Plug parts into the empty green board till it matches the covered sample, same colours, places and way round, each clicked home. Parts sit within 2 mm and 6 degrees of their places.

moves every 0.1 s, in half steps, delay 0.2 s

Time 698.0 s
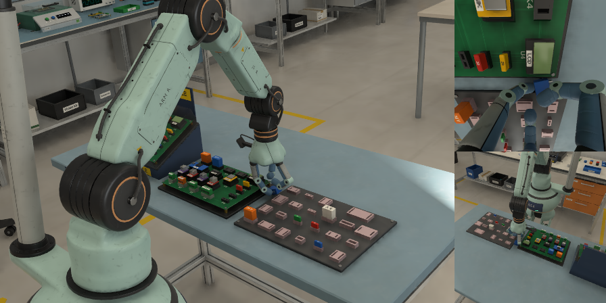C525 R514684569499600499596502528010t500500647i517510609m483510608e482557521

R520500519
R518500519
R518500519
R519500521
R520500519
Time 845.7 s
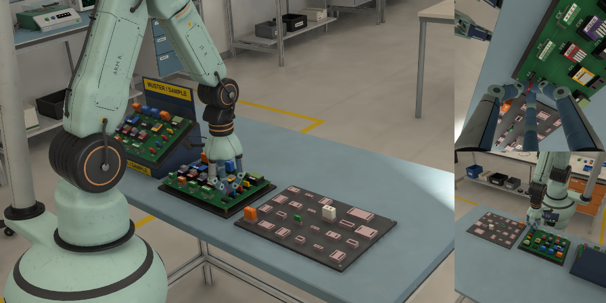C525 R485674557497600496569505573001t500489646i505505644m495505645e455536532

R500500500
Rt500515492
hold
hold
R499502501
R497504500501502501500
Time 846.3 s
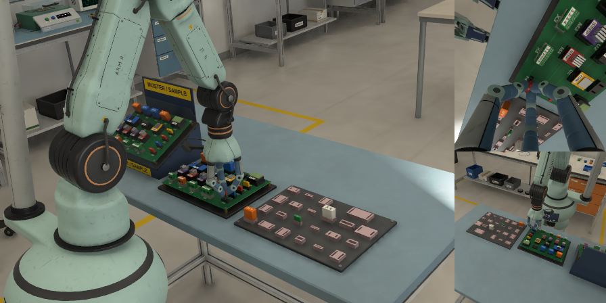C525 R485675557497600497569505573001t500489646i505505644m494505645e456536532

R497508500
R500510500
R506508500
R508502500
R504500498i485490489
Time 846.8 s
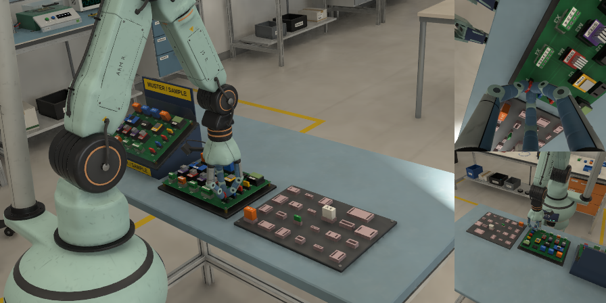C525 R485677558496600497569505572001t500489646i505505644m495505645e457537533

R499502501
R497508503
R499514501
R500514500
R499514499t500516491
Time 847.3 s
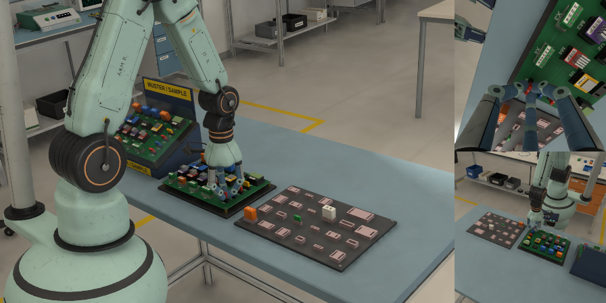C525 R485678558496600497569504572001t500489647i505504644m495504644e458538534

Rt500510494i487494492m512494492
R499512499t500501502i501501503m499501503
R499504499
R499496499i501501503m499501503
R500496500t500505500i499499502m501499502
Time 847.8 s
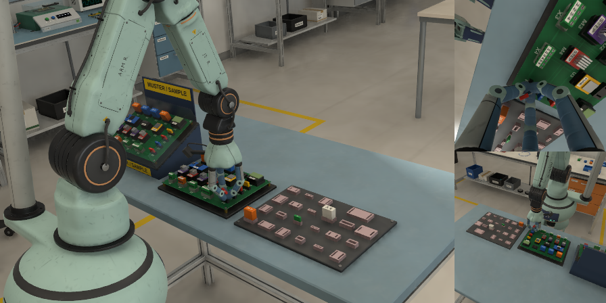C525 R485678558497600497569504572000t500491647i505503645m495503645e458537534

Rt500507497i495497498m505497498
Rt500516491i484491489m516491489
Rt500524485i474485479m526485479
Rt500524484i472484477m527484477
R500498500
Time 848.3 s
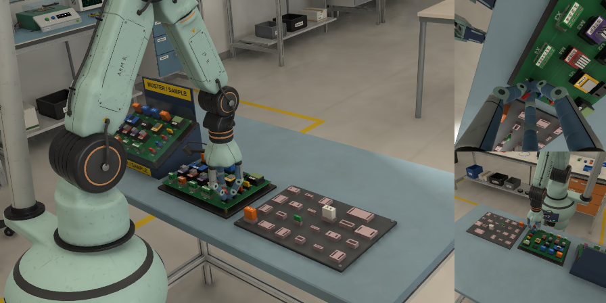C525 R485678558496600497569504572000t500494647i506503646m495503646e458537533

R500496500t500522485i474485479m525485479
R500496500t500523485i474485478m526486478
Ri473485478m526485478
hold
hold
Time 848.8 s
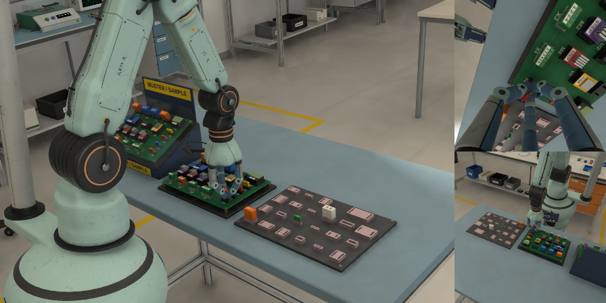C525 R485677558496600497569504572000t500495647i505503646m495502646e457537533

R500498500
R500494500
R501488499
R501484499
R504482496
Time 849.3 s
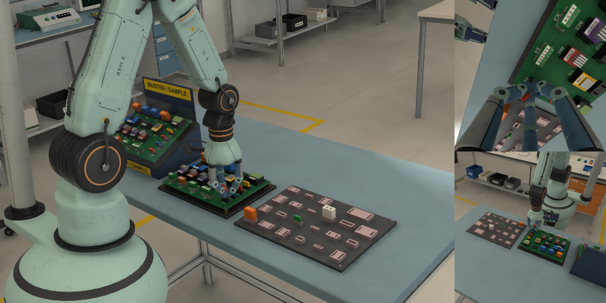C525 R485676557496600497569504572000t500495647i505503646m495502646e456536532

R508480494
R520482491
R529486486
R539490487499500499500
R546494491
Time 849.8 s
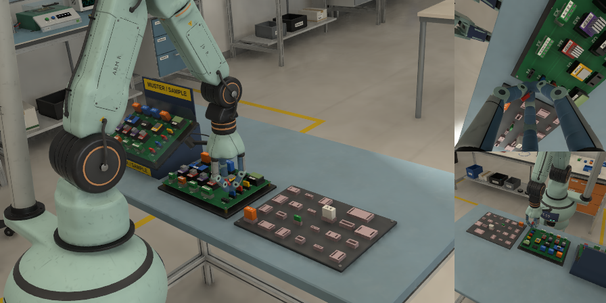C525 R489671555496600497569504572000t500495647i505503646m495502646e455534529

R547498497
R545500504
R542500514
R537498521
R535500527
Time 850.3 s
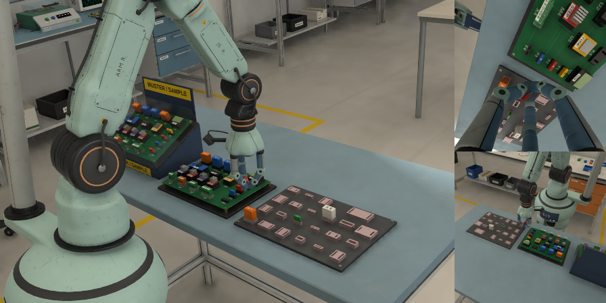C525 R501670556497600497569505572000t500495647i505503646m495502646e461537530

R534500531
R531500534
R531500537501500499500
R529502536
R528502534
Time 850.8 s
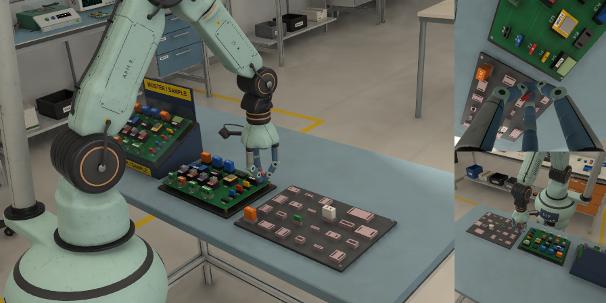C525 R510670564497600497569504572000t500495647i505503646m495502646e465541534

R529502533
R529504530
R529506530
R531506532
R529506530
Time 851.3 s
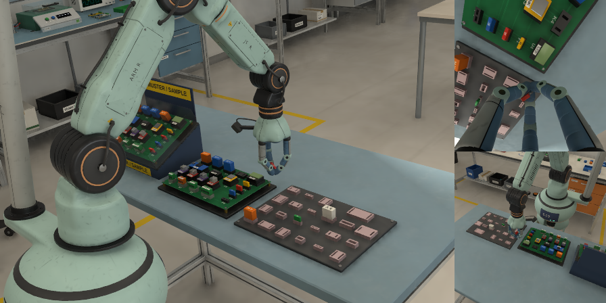C525 R518671573497600497569504572000t500495647i505503646m495502646e470547539

R529508530
R529510530
R532512530
R532514530
R531518532
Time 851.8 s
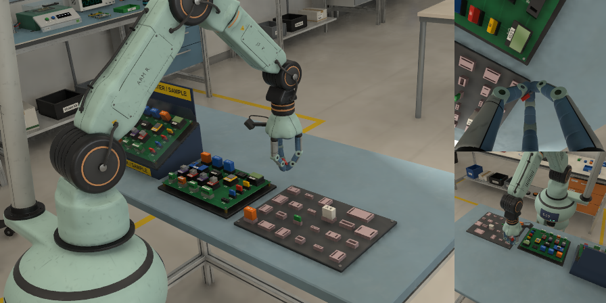C525 R526673582497600497569504572000t500495647i505503646m495502646e476554544

R526520527
R522522523
R516522518
R510520512
R507520507
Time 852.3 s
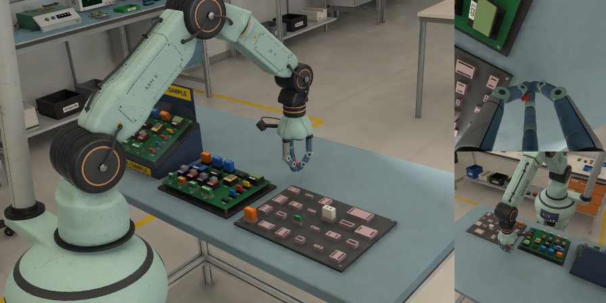C525 R533679588497600497569504572000t500495647i505503646m495502646e481562549

R504516504
R501512501
R501506501
hold
hold
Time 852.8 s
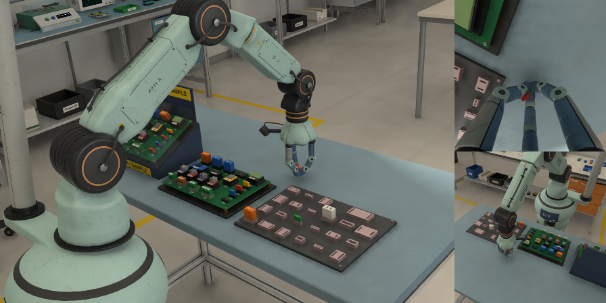C525 R534683590497600497569504572000t500495647i505503646m495502646e483565550

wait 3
R502504504
R505506510
R506508511
R505508510
R504506507
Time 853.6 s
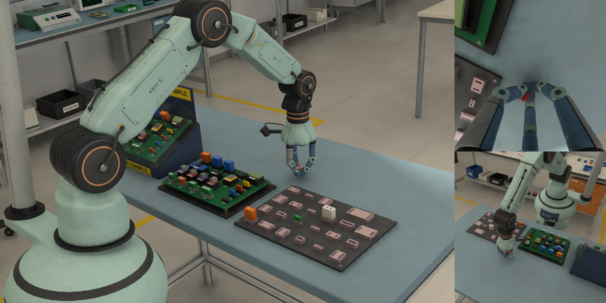C525 R535684591497600497569504572000t500495647i505503646m495502646e483567551

R503504506
hold
hold
hold
Rt500520487i476486481m524487481
Rt500509493i488493490m512494490
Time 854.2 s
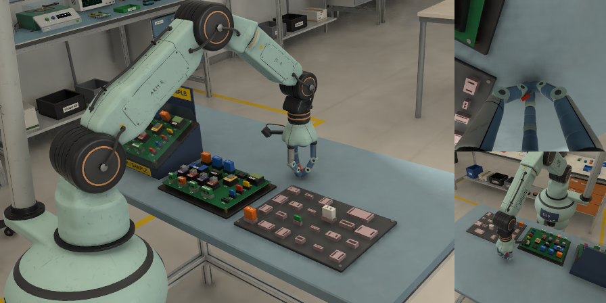C525 R536685592497600497569504572000t500495647i505503646m495502646e484569552

Rt500496499i502501499m497502499
Rt500491500i507504501m492505501
Ri507504501
hold
hold
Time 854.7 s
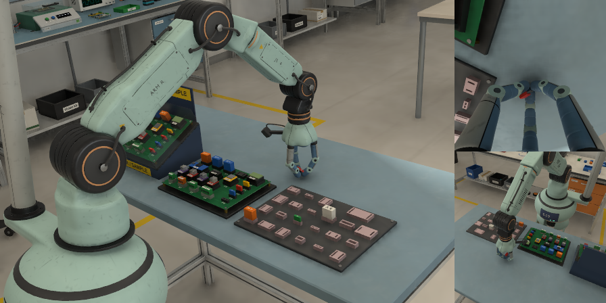C525 R536685592497600497569504572010t500486646i511506646m489506646e484568552

hold
hold
hold
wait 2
Rt500488500i510506500m490506500
Rt500483500i515509500m485508500
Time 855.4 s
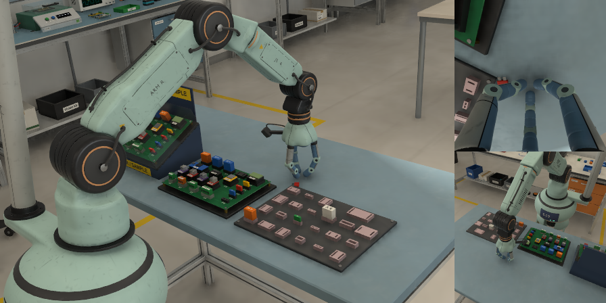C525 R536685592497600497569504572014t500485647i513507647m487508647e484568552

hold
Rm493504500
hold
hold
R501498501
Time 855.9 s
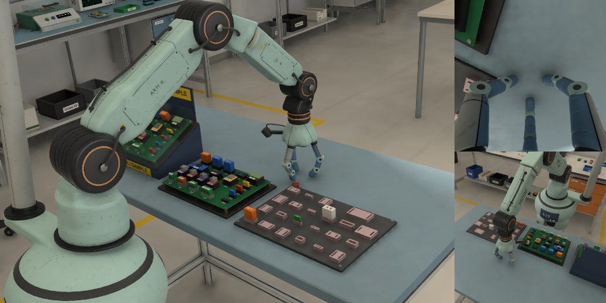C525 R536685592497600497569504572048t500468647i528516647m473516647e484568552

R501494501
R500490500
R499482499
R499472499
R500464500
R500462500
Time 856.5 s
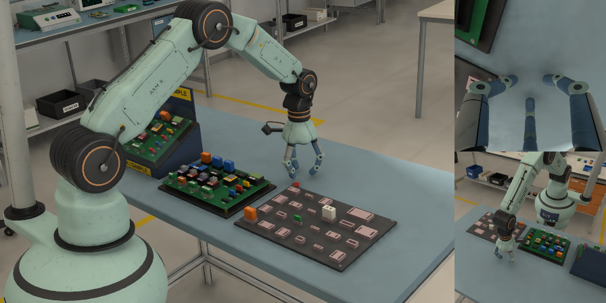C525 R536682592497600497569504572048t500468647i528516647m472516647e483566551

R500462500
R500468500
R500478500
R500488500
hold
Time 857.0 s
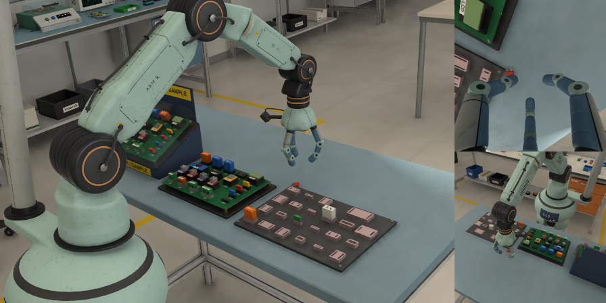C525 R536672592497600497569504572048t500468647i528516647m472516647e480562549

hold
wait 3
Rt500497501i502501501m498502501
Rt500486504i512507504m487507503
Rt500470504i527516504m472516503
Rt500462500i535521499m464521499
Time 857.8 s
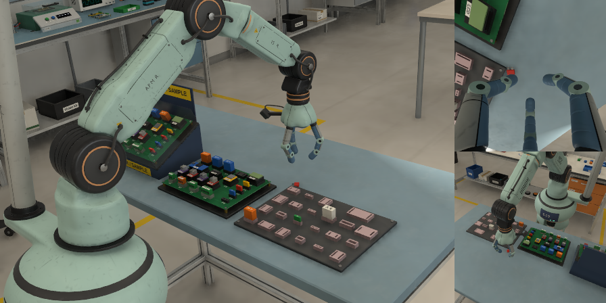C525 R536671592497600497569504572057t500463648i532518648m469518648e480562549

Rt500468497i530518496m470518496
Rt500481496
Rt500489497
Ri503501499
Rt500498500
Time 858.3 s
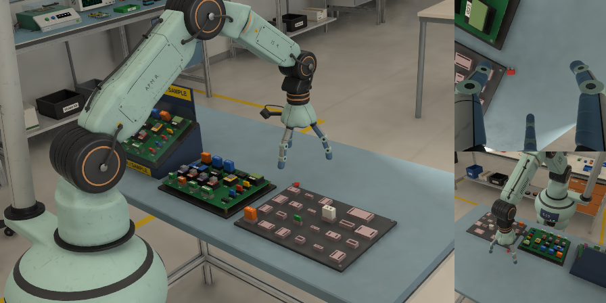C525 R536671592497600497569504572142t500419647i570541647m430541647e480562549

Rt500501500m499500500
R501498499t500513500i490494500m510494500
R501496499t500513500
R500494500t500510499i491495499m509494499
Rt500507499i492495499m509495499
Rt500506500i491495500m510494500
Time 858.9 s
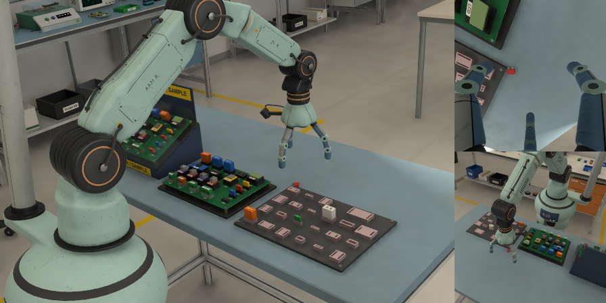C525 R536671592497600497569504572125t500429647i561535647m439535647e480561548

Rt500505500i490494500m511494500
R499500499500504500500t500506500i490494500m511494500
R498500496500510500500t500507500i490494500m511494500
R497500489500518500500t500508500i490494500m511494498
R494500480501532499500t500509500i490494496m511494494
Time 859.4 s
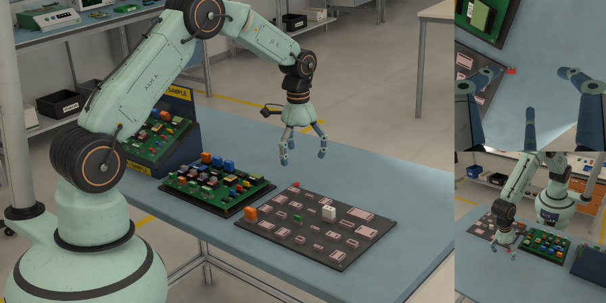C525 R536670592497600497571504571096t500439647i547527647m454527646e480561548

R491500472501546499500t500509500i490494492m510494490
R486500465500556497500t500509500i488493487m511493489
R486500465500556497500t500511495i489494490m510494492
R489500468501550499500t500512491i490495494m509495496
R492500476501538499500t500512489i491495498m507496499
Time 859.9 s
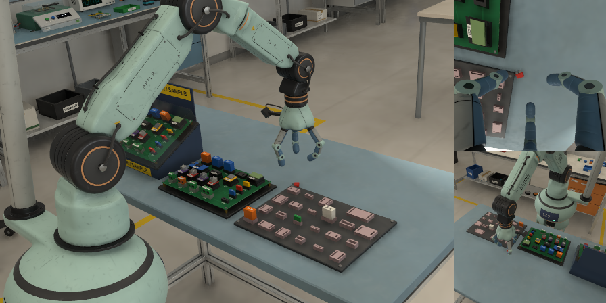C525 R533671585498600498592502539059t500453646i529517636m472516635e478556544

R494502486500524500500t500512491i495497500
R496510493500512500500t500509495i497498500
R500524497t500507498
R500538500t500505500
R500548500500500500500t500505500
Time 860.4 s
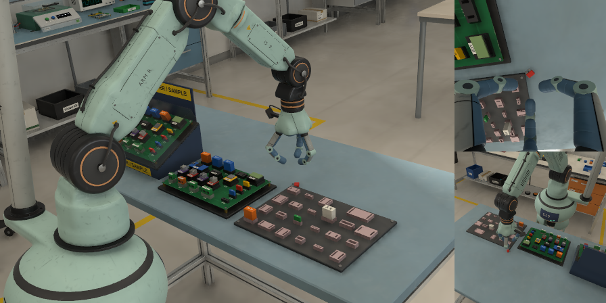C525 R531672581499600500599501514033t500472633i520512633m480511633e478554543

R500544500t500499499i497498498m503498498
R500530500t500502500i499500500m501500500
R500516500t500502500
R500506500
R500502500m499500500
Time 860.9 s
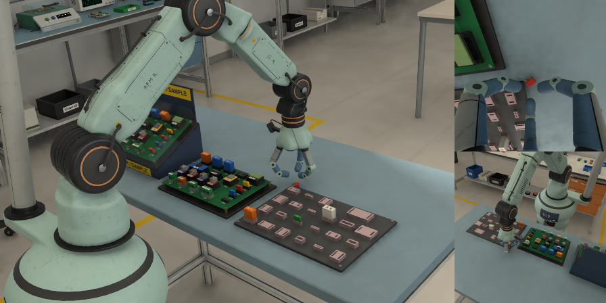C525 R532682581499600499599501514028t500476633i518511632m482511632e481559545

hold
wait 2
R500504500499502499500
R500510500
R499516501
R500520500
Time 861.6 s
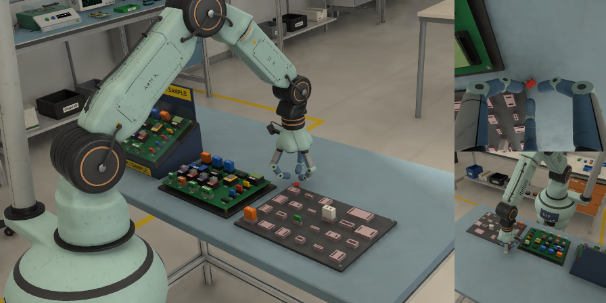C525 R532683581500600499599501513028t500478633i518511633m481511633e481560546

R500520500
R500518500
R500514500
R500510500
hold
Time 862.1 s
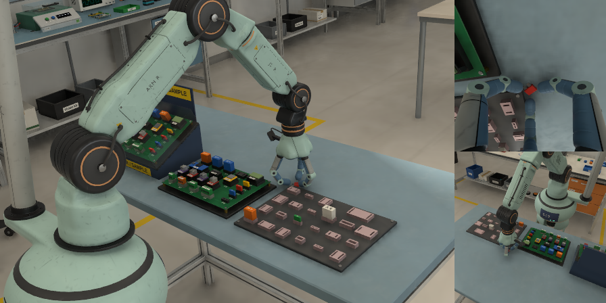C525 R531688581500600499599501513028t500478633i518511633m481511633e483563547

hold
hold
Rt500505500i496497500m504498500
hold
R500502500t500505500i496497500m504498500
Rt500501500i495497500
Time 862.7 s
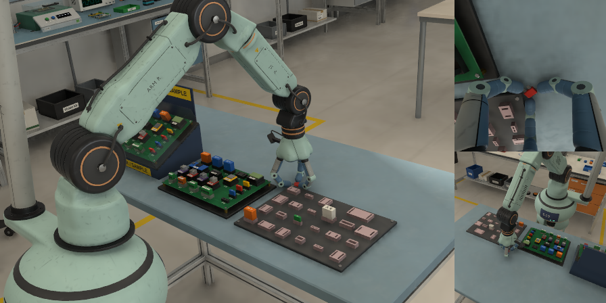C525 R531689581500600499599500513021t500482633i516509633m483510633e483563547

Rt500499500m499500500
Rt500501498i498499498m502498498
R500502500t500503498i497498497m505497497
Ri498499498
Rt500501500i499500499m503498499
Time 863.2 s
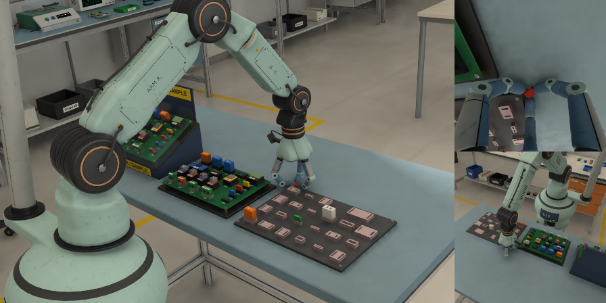C525 R532689581500600499599500513017t500483632i513507632m484509632e483563547

hold
Rm503498498
Rt500502499i498499499m504498498
hold
Rm504497498
R500500500
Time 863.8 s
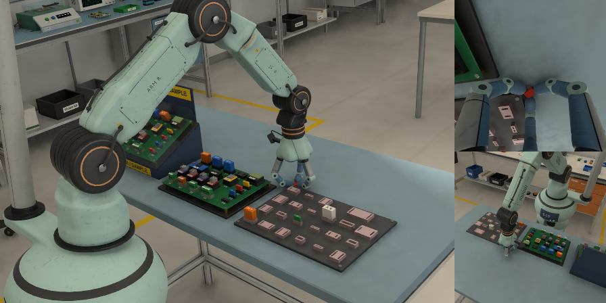C525 R532689581500600499599500513017t500483632i513507632m485509632e483563547

R500498500
R500494500
R500490500i497499498
R500486500
R500482500m504497497
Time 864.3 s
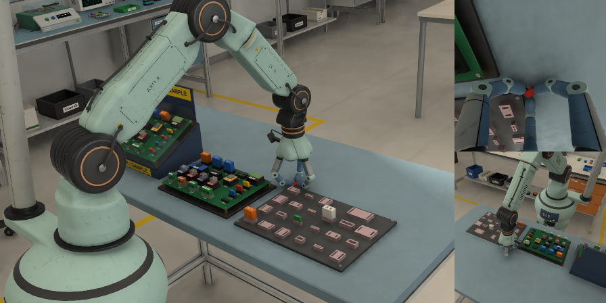C525 R531688581500600499599500513017t500483632i513507632m485509632e483562547

R500482500
R500484500
R500488500
hold
hold
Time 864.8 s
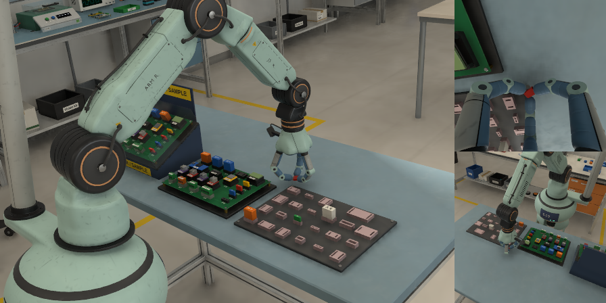C525 R531684581500600499599500513017t500483632i513507632m484509632e481560546

hold
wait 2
R500492494500492500500
R497482489500480500500
R492472479500462500500
R490468469500444500500
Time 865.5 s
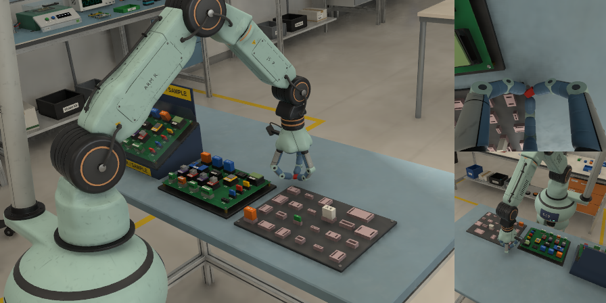C525 R531682580500600499598500520017t500483632i513507632m484509632e480558545

R489476459500430500500
R486486454499420501500i498500499m505496497
R486494454499418501500
R486498454500418500500
R483500454500416500500i497499498m505498497
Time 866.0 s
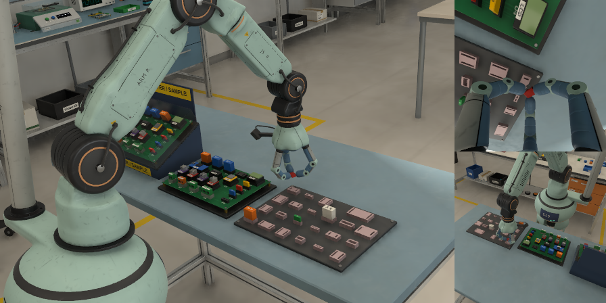C525 R528676569500600500565500576017t500483632i513507632m484509632e477551538

R484500452499414501500
R486500454499416501500
R486500454500416500500
R484500452500416500500
R484500452499416499500
